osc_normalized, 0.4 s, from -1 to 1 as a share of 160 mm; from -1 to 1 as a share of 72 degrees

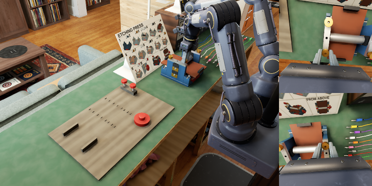R 540 -232 160, 0 -1 -100, 1 -100 1, 24. L 447 -63 161, 7 0 -100, 2 -100 0, 24. Base. Camera -17 895 773, 49 -60 -64, -77 -64 1

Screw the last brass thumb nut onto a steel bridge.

[-0.001, -0.003, -0.032, 0.000, 0.000, 0.000, 0.99, 0.003, 0.001, -0.034, 0.000, 0.000, 0.000, 0.99, 0.000, 0.000, 0.000]
